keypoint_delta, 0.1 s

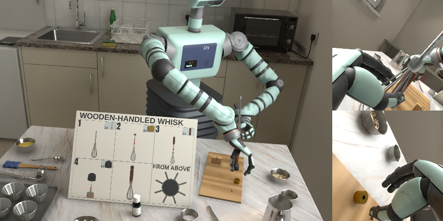R 304 721 1059, -17 91 -39, 91 0 -40, 36, tips 13 15 105, 18 63 105, 3 64 105. L 349 700 1300, -68 10 -72, -72 11 69, 22, tips 14 -20 104, 18 -53 105, 4 -56 105. Base. Camera 1582, 2 42 91, 100 -5 0

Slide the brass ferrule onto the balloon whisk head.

R500505500495499502504499498t500499500i500500500m500500500 L500501500510496490489500510t501486496i499509497m500507497 B500500500
